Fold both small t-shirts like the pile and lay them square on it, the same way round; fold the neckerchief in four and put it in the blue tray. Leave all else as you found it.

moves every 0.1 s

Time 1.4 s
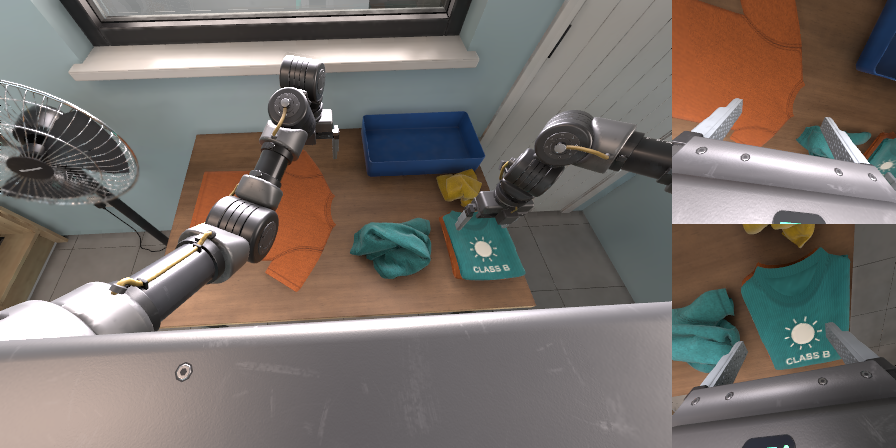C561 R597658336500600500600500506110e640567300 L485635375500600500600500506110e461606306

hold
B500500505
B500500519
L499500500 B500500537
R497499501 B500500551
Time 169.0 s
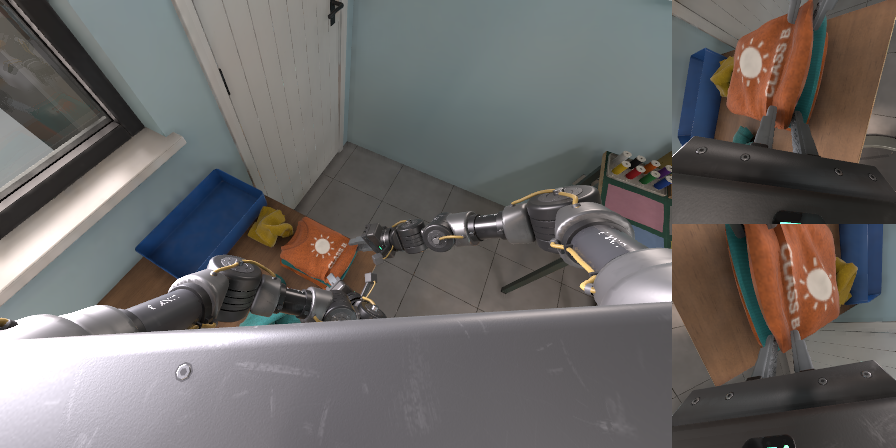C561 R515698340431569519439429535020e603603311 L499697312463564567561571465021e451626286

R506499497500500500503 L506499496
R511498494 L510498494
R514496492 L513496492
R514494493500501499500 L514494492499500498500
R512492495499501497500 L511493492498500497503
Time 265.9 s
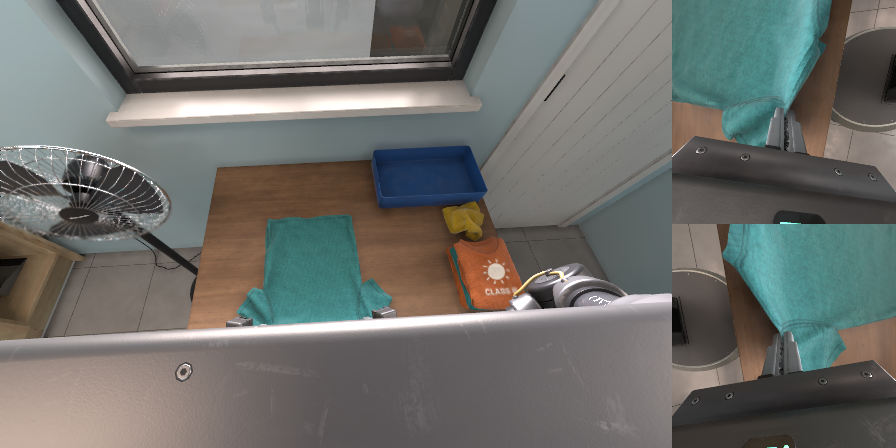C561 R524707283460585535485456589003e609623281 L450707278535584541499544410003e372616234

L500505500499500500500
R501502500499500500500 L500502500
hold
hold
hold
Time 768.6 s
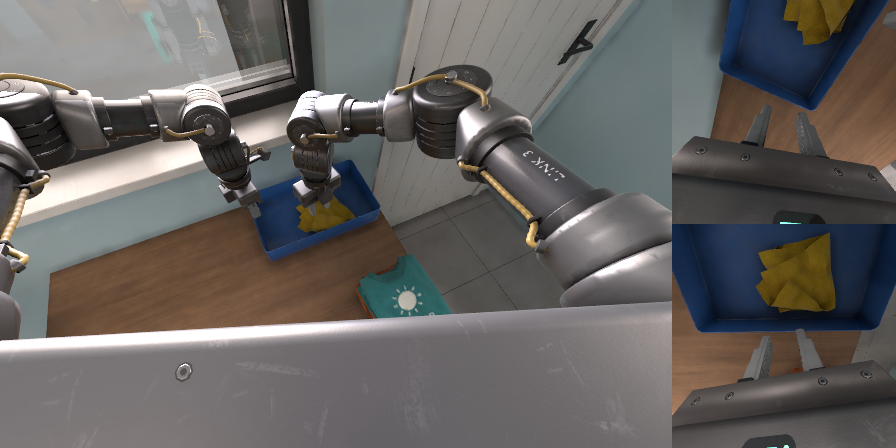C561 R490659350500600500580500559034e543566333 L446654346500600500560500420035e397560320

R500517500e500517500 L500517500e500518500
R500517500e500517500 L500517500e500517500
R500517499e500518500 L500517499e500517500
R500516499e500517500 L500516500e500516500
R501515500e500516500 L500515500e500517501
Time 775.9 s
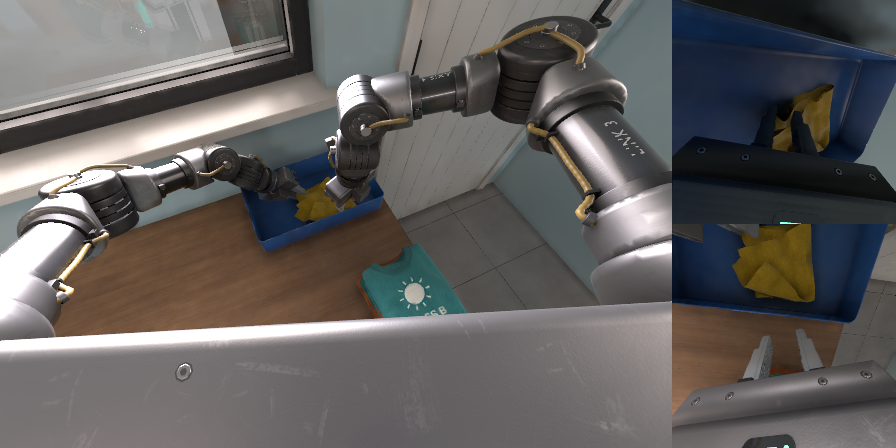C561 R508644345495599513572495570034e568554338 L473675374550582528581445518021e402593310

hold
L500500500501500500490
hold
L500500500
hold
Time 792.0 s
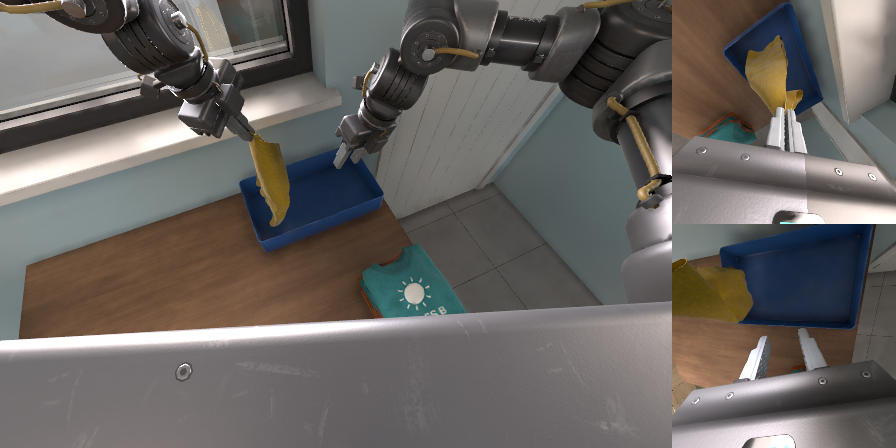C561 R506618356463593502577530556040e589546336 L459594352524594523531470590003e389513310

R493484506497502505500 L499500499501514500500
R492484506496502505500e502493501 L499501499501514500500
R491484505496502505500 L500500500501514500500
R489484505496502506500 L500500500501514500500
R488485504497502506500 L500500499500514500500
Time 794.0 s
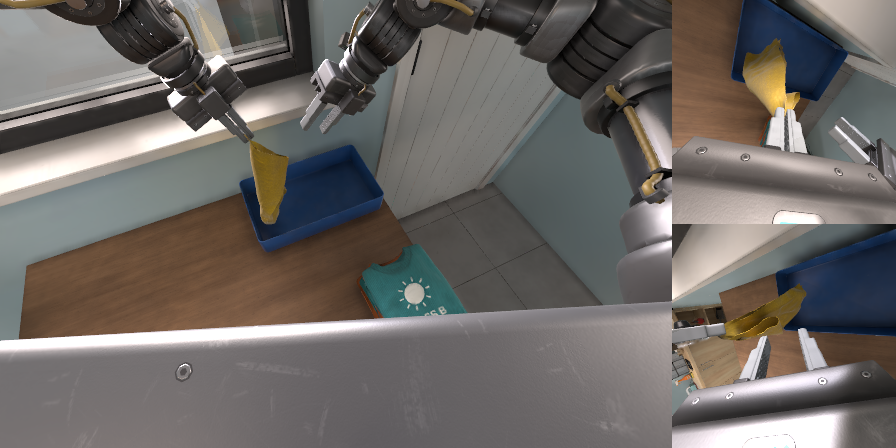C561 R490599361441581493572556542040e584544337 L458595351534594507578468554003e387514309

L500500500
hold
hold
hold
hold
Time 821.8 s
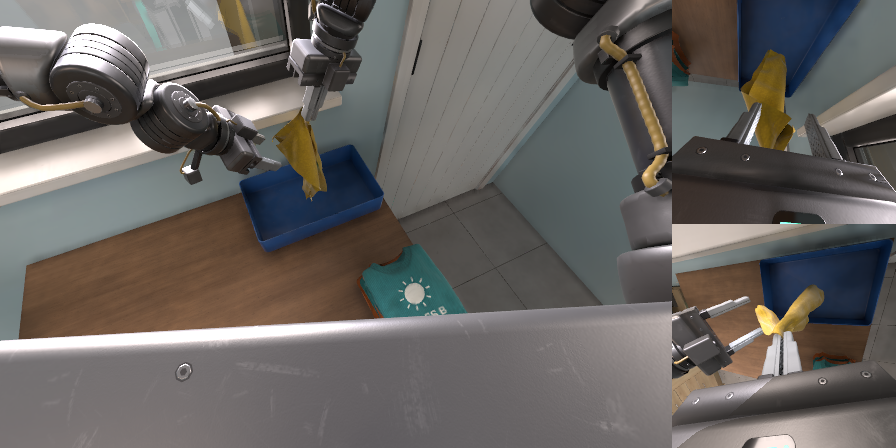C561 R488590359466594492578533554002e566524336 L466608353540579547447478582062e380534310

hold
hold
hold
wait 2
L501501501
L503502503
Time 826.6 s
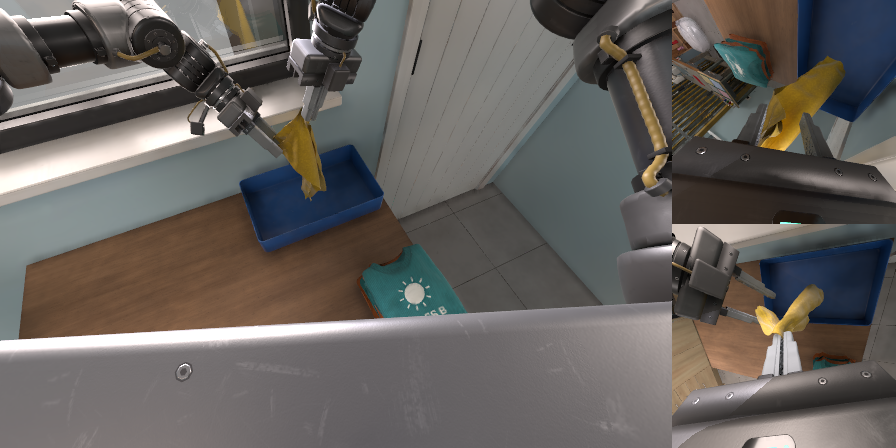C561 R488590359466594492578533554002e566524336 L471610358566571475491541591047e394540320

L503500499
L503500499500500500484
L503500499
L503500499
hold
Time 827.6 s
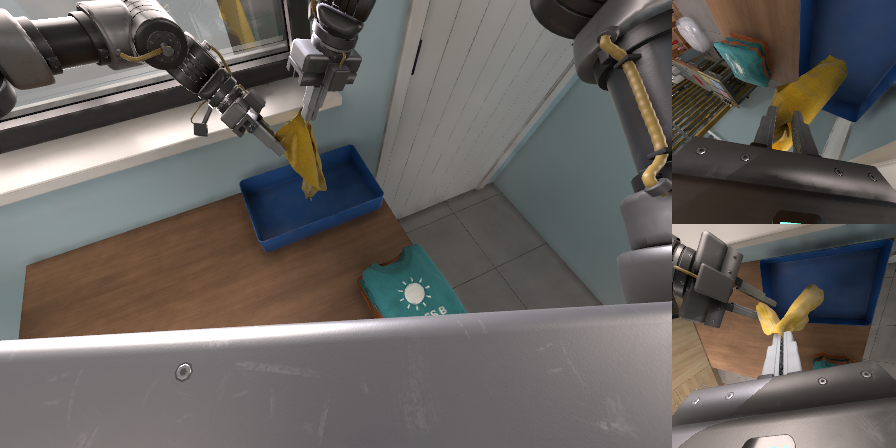C561 R488590359466594493578533554002e566524336 L473610357566571475491541591022e395541320

L500500500500500500491
hold
hold
hold
L500500500500500500493
L500500500500500500493
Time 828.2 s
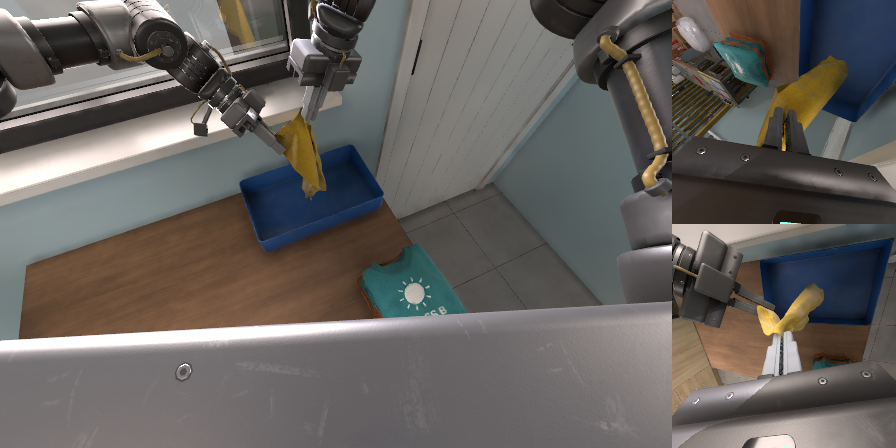C561 R488590359466594493578533554002e566524336 L473610358566571475491541591003e395541320

L500500500500500500495
hold
hold
hold
hold
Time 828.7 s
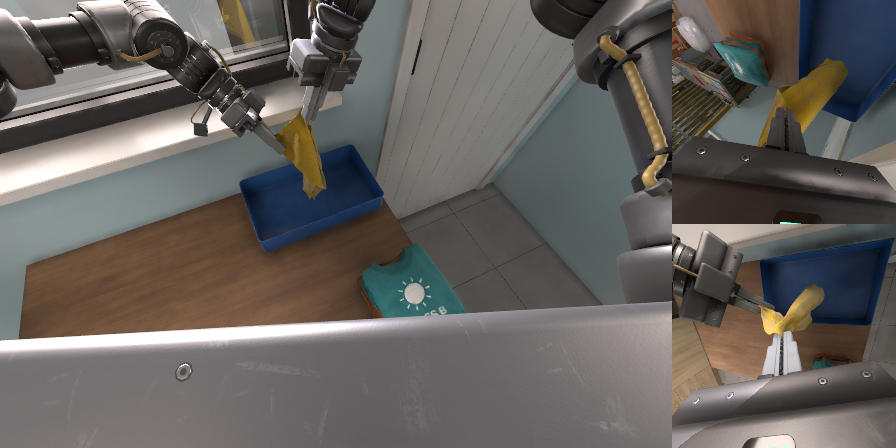C561 R488590359466594493578533554002e566524336 L473610358566571475491541591002e395541320

hold
hold
hold
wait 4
R500500500500499500500
R500500500501498500500 L500499499501500501500
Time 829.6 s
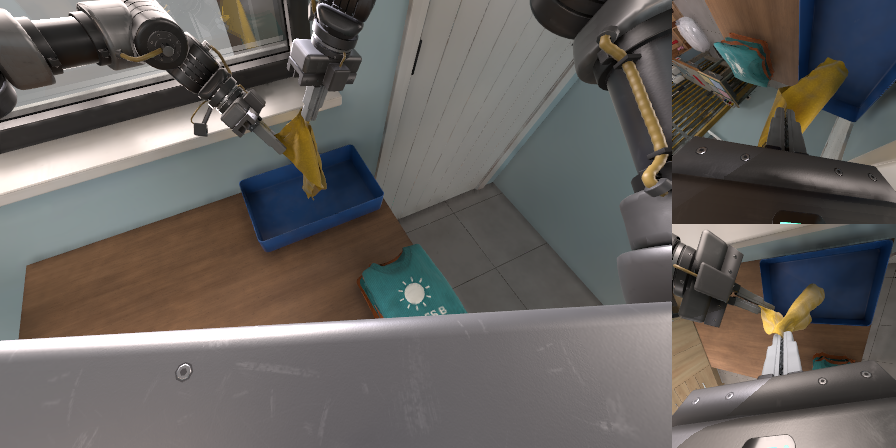C561 R488590359466594492577533555002e566524336 L473610358565571475491541591002e395541320

R500500500501497499500 L499498499502500501500
R501501500502495499500 L499498499503501502500
R501501500502493499500 L499498498504501503500
R502501500503491499500 L499497498504501503500
R502502500503490499500 L498496498505501504500
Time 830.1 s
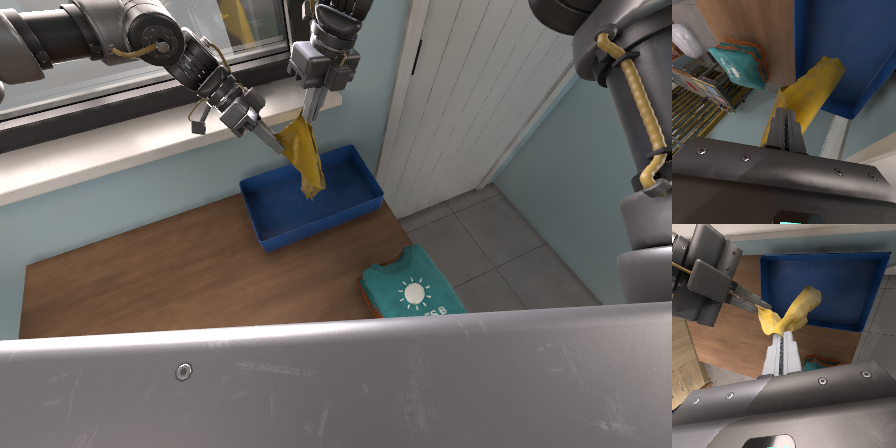C561 R488590359468595492571529564002e565523335 L472609357562575478490535593002e394538319

R502502501504489499500 L498496498506502505500
R502502501505487499500 L498496498506502505500
R502502501505487499500 L498495498506502505500
R502502501505487498500e494493498 L498495497507502505500
R502502501504487498500 L498495497507502505500
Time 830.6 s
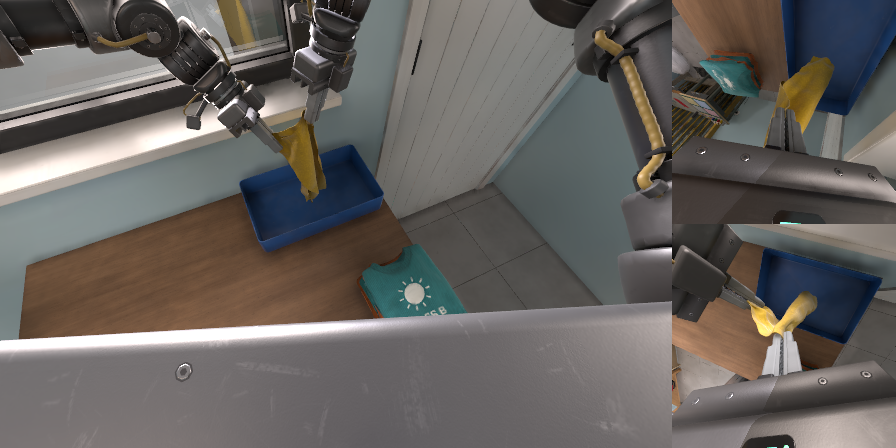C561 R489592360472596493555522580002e563521335 L471607356554583485491523597002e393533318

R502502501504487498500 L498495497507502505500
R501502501505487499500 L498496497506503506500
R502502501505486499500 L498495498506503506500e502484498
R503502501505486499500 L499495498507502505500
R503502501505487498500 L499495498507502505500
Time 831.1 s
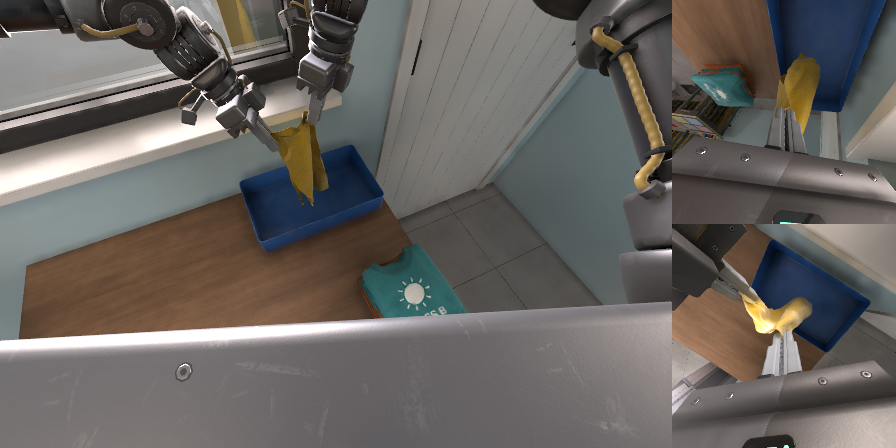C561 R490593361476597495535514593002e561519334 L470605355546589493493511599002e393527317

R502503501504487498500 L498496497506502505500
R501503501503487498500 L497495498505501505500
R501503501503487498500 L497496497503499506500
R501502501503486498500 L498496498502499506500
R502502501503486498500e492493497 L499495498502499506500
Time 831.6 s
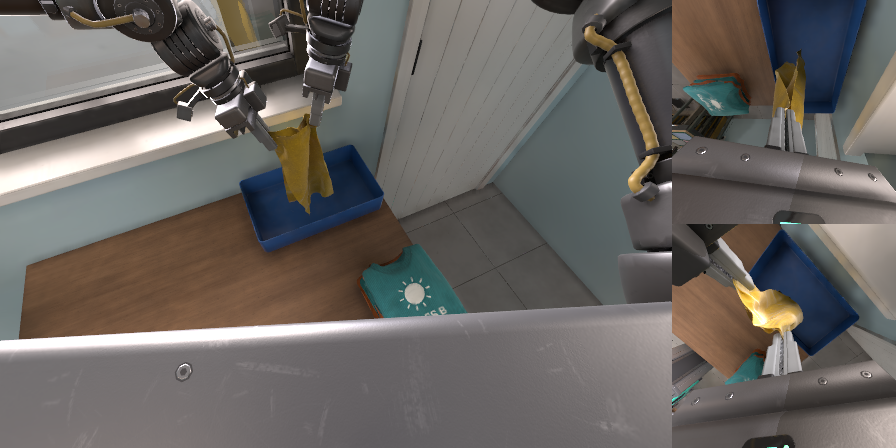C561 R491595361480598495512508599002e558517333 L469603354537593499493504600002e395522316

R502502501502486498500 L499495497502499505500
R502502501502486498500 L498495497502499505500
R501502501502486497500 L498496497502499505500
R502502501503487497500 L497496498502499506500
R502503501503487498500 L498495498502499506500
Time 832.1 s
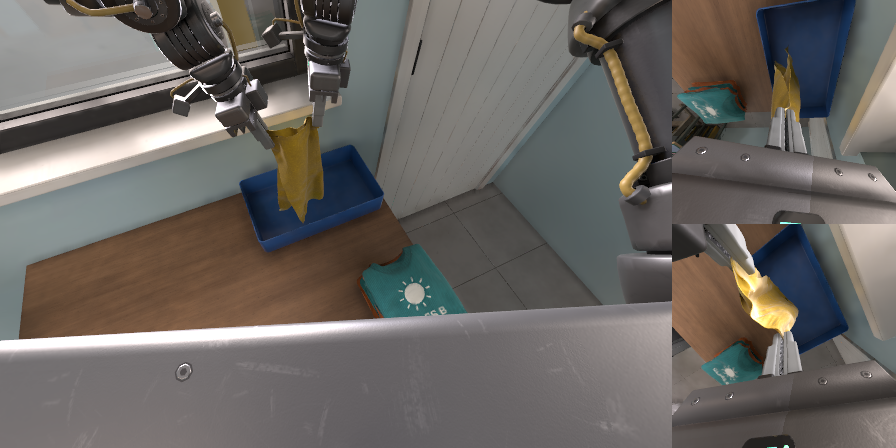C561 R492596362486599495489503599002e554514332 L468601352528596503491500600002e398517316

R502503501503486498500 L499495498502499506500
R502503501502486498500 L499496497502499505500
R501502501502487498500 L498496498502499505500
R500502501502488498500 L497496498502499505500
R501502500502490498500 L498496498501499504500
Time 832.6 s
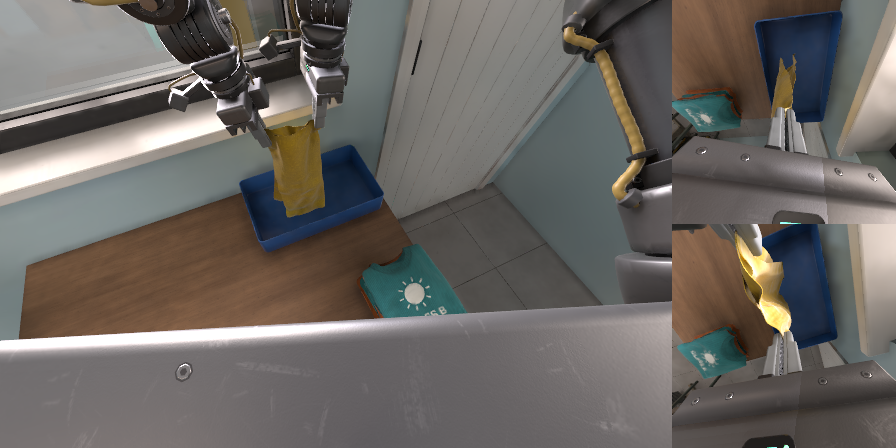C561 R492597363490599496466501594002e550513331 L467598351519598506489496599002e402513317

R502501500501492498500 L499497498501499503500
R501501500501494499500 L500497499501499503500
R500501501501496499500
R500501500501497500500
R500500500
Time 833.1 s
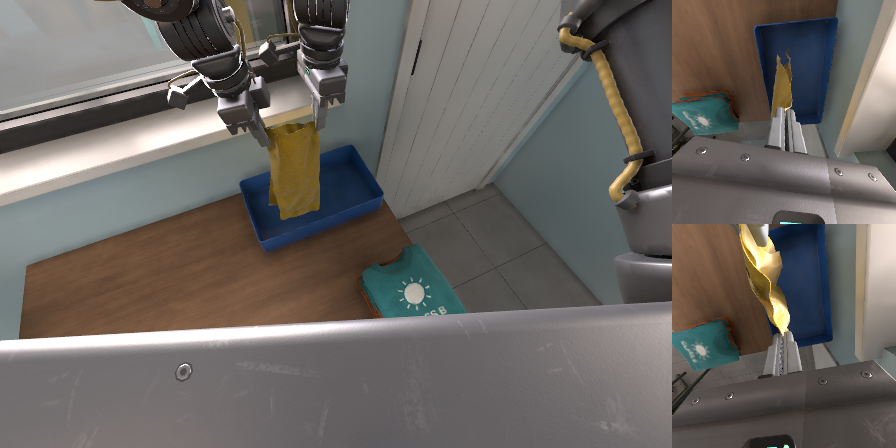C561 R493598363492600497459500591002e548513330 L467598351516598507488495599002e404511317

hold
hold
hold
hold
hold
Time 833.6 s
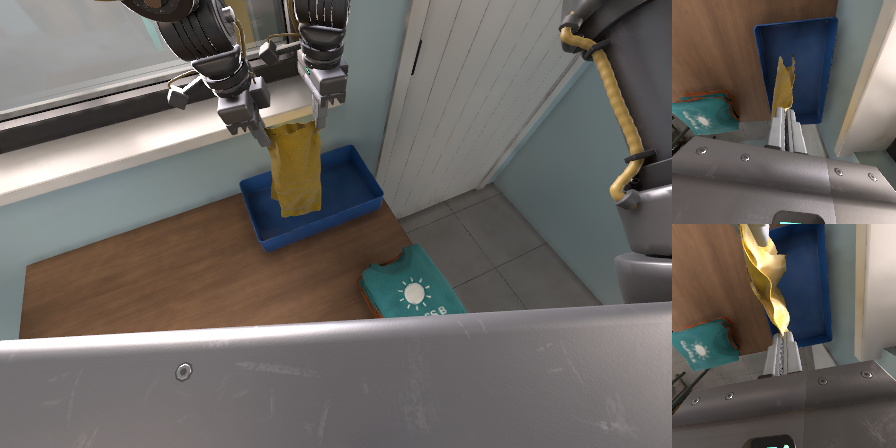C561 R493598363492600497459500591002e549513330 L467598351516598507488495599002e404511317

hold
hold
hold
hold
hold
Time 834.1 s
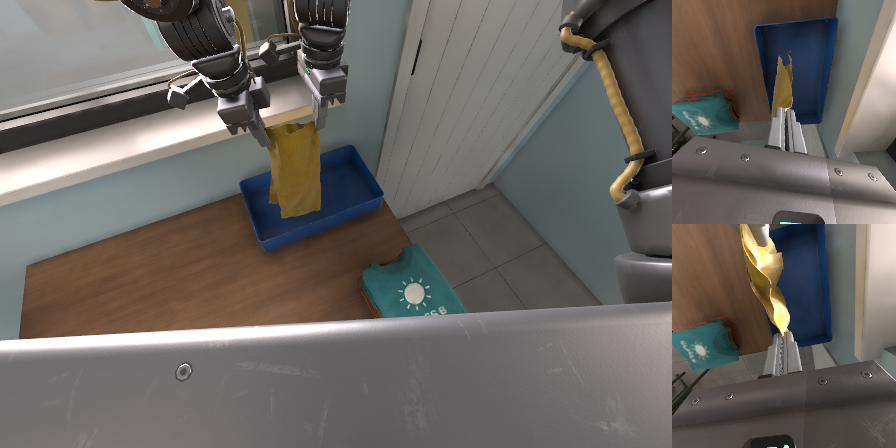C561 R493598363492600497459500591002e549513330 L467598351516598507488495599002e404511317

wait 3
L500499499500499501500
R501500500500500499500 L499499499500498501500
L499500499499497501500
R501500500500500499500 L498500499499496501500
R501499500500500499500 L498500499499495502500
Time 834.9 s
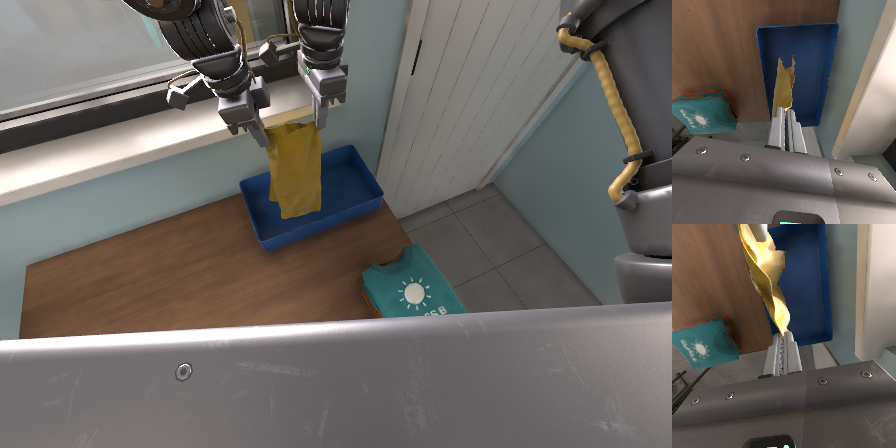C561 R493598363493600497459500591002e548513330 L466598351514599507484496599002e405511317

R502499501501500499500 L498500499499495502500
R502500501501500498500 L499500499498495502500
R502500500 L499500499498495501500
R501500500 L499500499499496501500
L498500499499497501500
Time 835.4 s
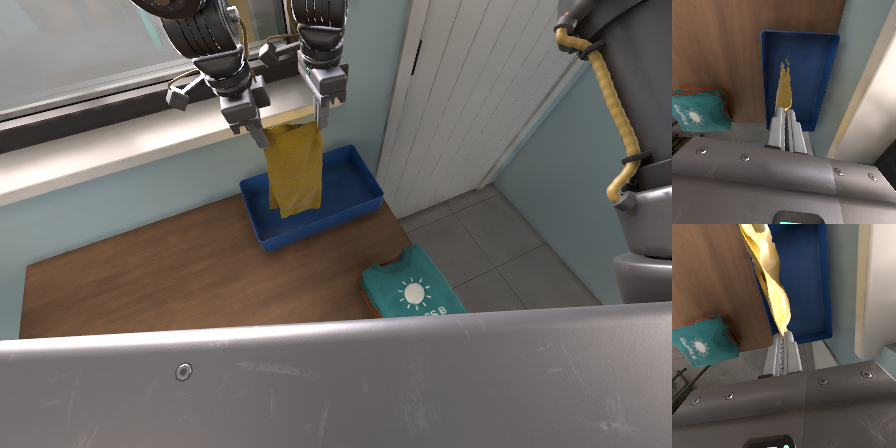C561 R494598363495600497459500591002e547512329 L465598350511599505476497597002e406510317

hold
R501500500
hold
hold
hold
hold
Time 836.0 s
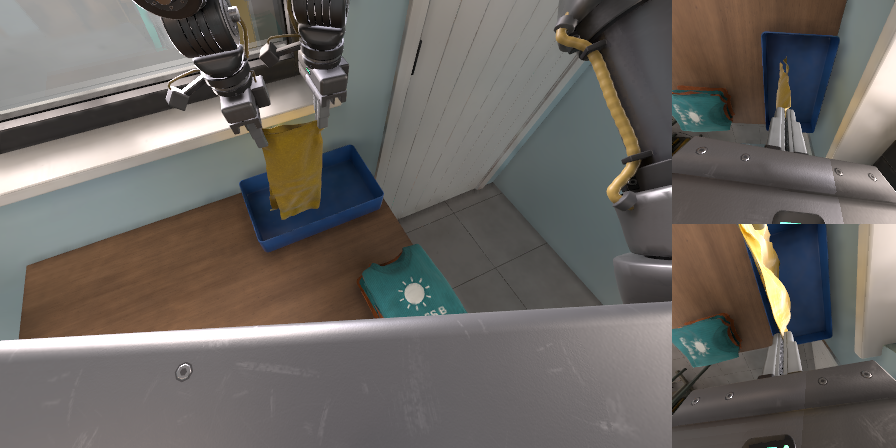C561 R494598363495600497459500591002e547512330 L465598350511599505475498597002e407510317

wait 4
R499500501 L500500501501500500500
R499500504501500500500 L499500504
R497500507502500500500 L497500507501500501500
R496499510 L496501510502499501500
R495500512502500501500 L496501513503499501500
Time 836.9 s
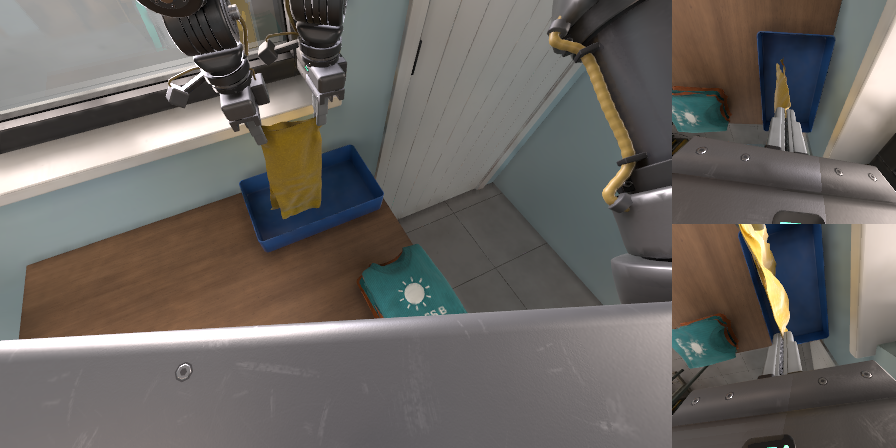C561 R493598366495600499459499591002e545513329 L464598353510599507475496597002e407510317

R495500513503500501500 L496501514503500501500
R495500513503500501500 L496501514503500501500
R495499513503500501500 L496501513503499501500
R495500513503500501500 L495501513503499501500
R494500513503500501500 L495500514503500501500
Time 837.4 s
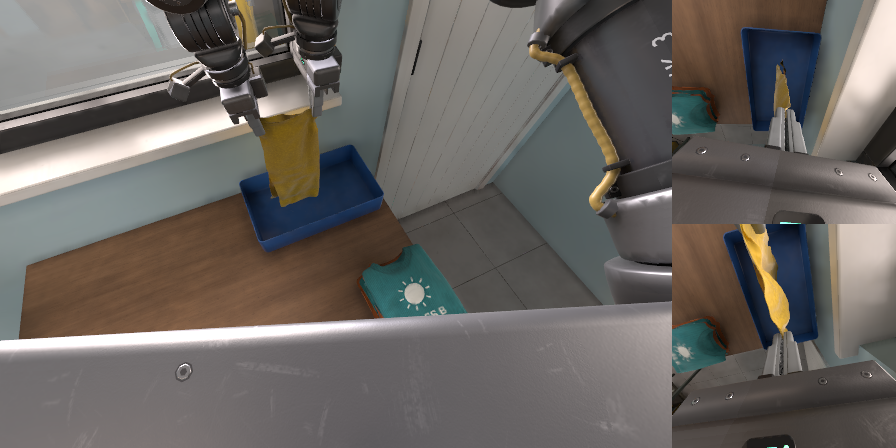C561 R490598373493600503459494591002e541515329 L462598360508599511474491596002e408511318

R494499513503500502500 L495500514503500501500
R495499513503500502500 L496501514
R496500513503500501500 L496501513502499501500
R496500512503500501500 L496501512503499501500
R496500509 L497500509e504497500
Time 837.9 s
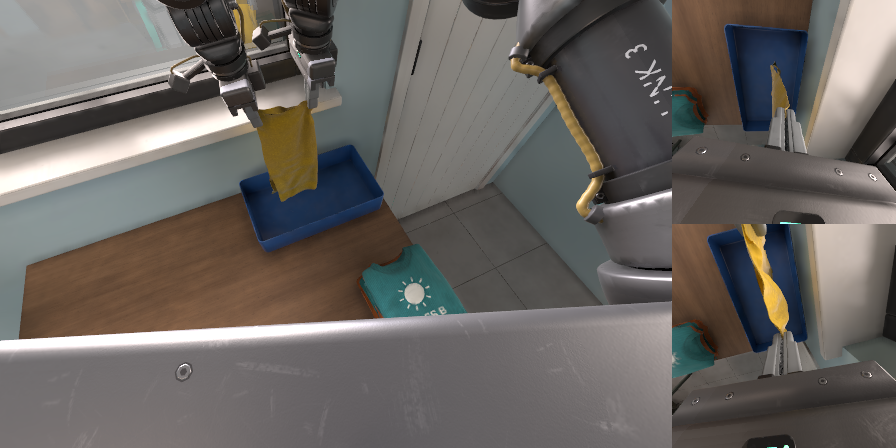C561 R488598379491599508459489591002e538517328 L460599367507599516474487596002e409512319

R497500505 L498500505501500501500
R499500502 L500499502
hold
hold
L500500500
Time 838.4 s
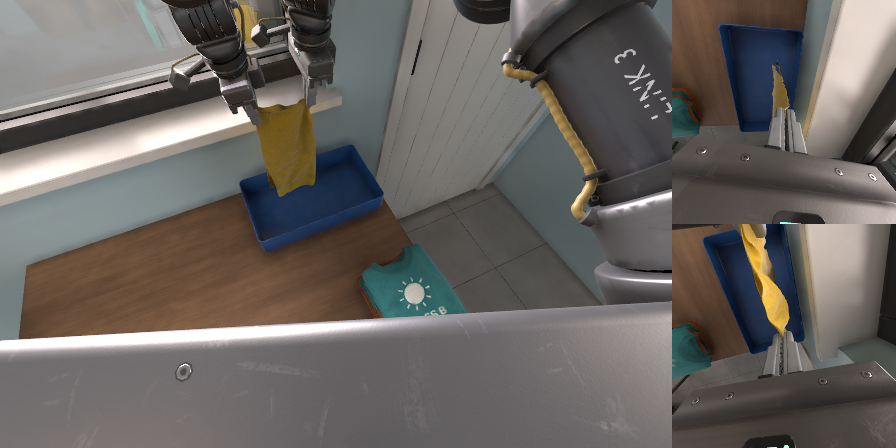C561 R487598381491599509459488591002e536518328 L459599368506599516474486595002e410511319

hold
hold
L501500500
R502499500 L502500500 B500500502
R504500499500501500500 L503500500500501500500 B501500505
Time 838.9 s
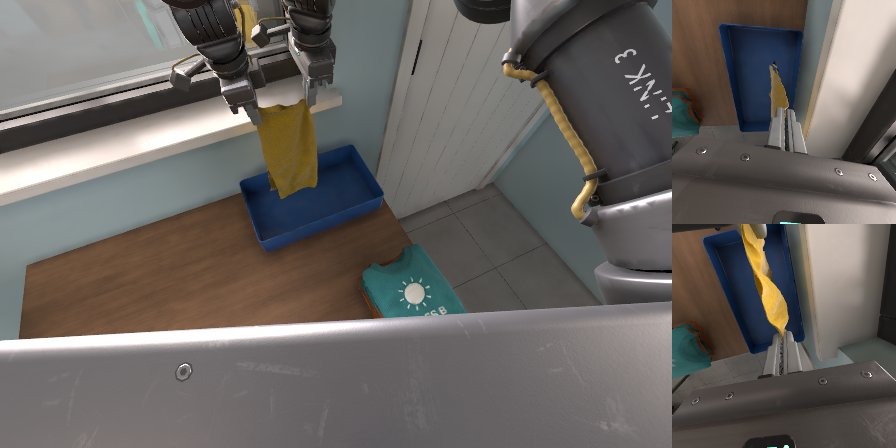C561 R487598381491599509459488591002e537517328 L460599368506599516474486595002e411511319

R505500499 L504499500 B501500509
R506500499500501500500 L506500500500501500500 B502500512
R508500498500501500500e510493501 L508500500500502500500 B502500514
R511500498500502500500 L511500500 B502500516
R516500497500503500500 L515499500501503500500 B503500518
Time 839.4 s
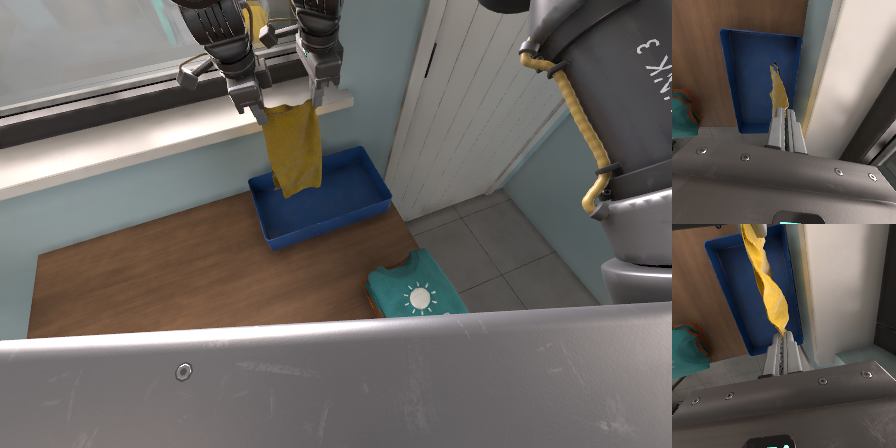C561 R491598380491599509462488592002e541515329 L463599368506599516476486596002e414511320

R518499497500503500500 L517499500501503500500 B503500520
R521499498500504500500 L519500501500504500500 B503500521
R522500498500504500500 L520500501500504500500 B503500522
R524500497500504500500 L522500501500504500500 B503500523
R525500496500504500500 L523500501500504500500 B503500522
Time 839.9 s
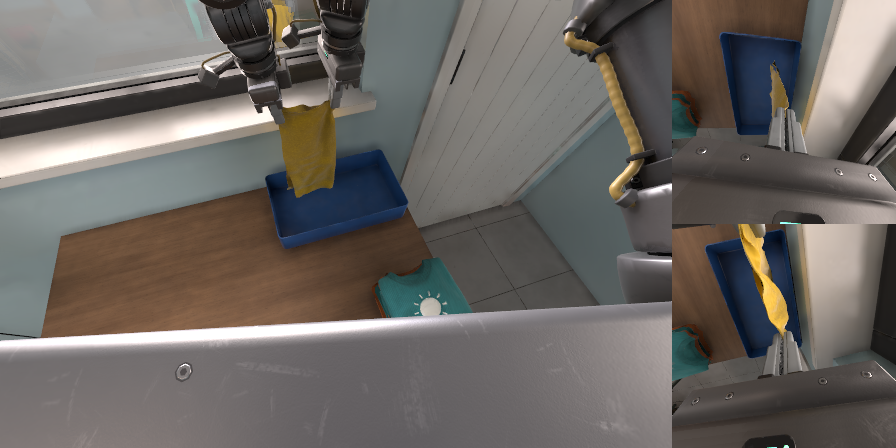C561 R501598379492599510468488594002e553513331 L473599369507598516483485597002e421511322

R525499495500505500500 L525500501500505499500 B503500521
R525499495499505500500 L525500500500505499500 B503500520
R525500496499504500500 L524500500500504500500 B503500520
R523500496500504500500 L521500500500504500500 B503500518
R522500496500504500500 L520500500500504500500 B502500515
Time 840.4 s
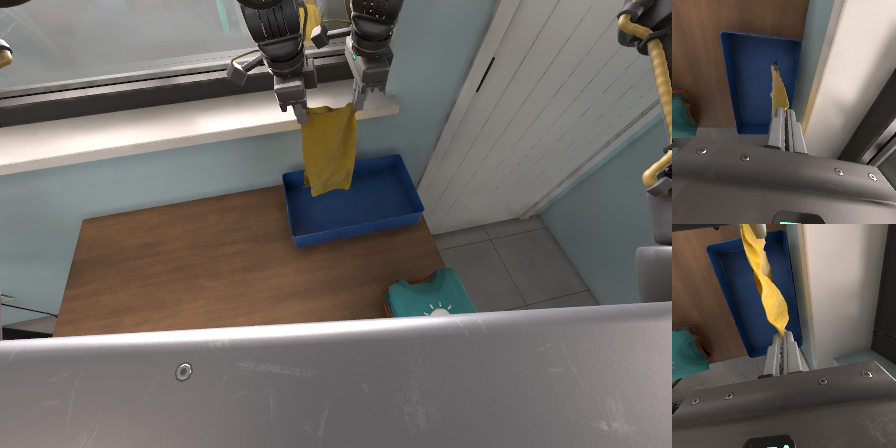C561 R514598377492599510475488596002e566512332 L484599369509598515490486599002e431512323

R520500496500504500500 L519500499500504500500 B502500512
R518500496500503500500 L518499499501503500500 B502500510
R515499496500502500500 L515499500501503500500 B501500507
R512499497500502500500e510495497 L511500501 B500500504
R509500498500502500500 L509500500500502500500
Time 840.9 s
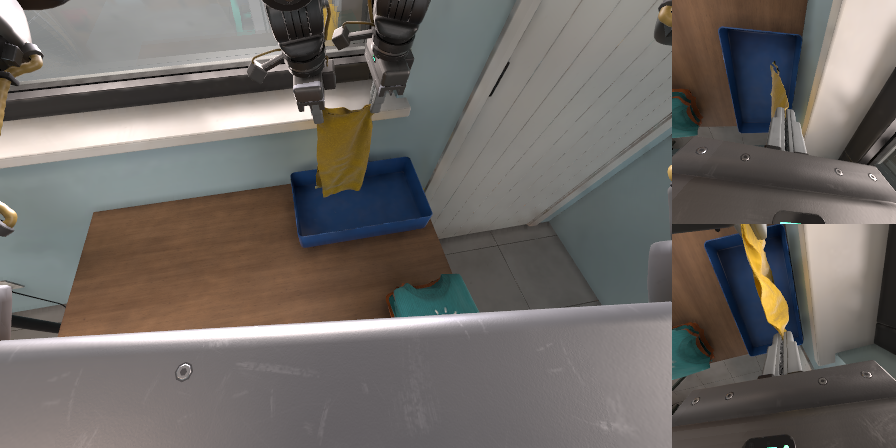C561 R522598375493599511480488597002e574511331 L493599369509598515496485599002e438513324

R507500499 L507499499
R506500499500501500500 L505499500500501500500
L503500501
hold
hold
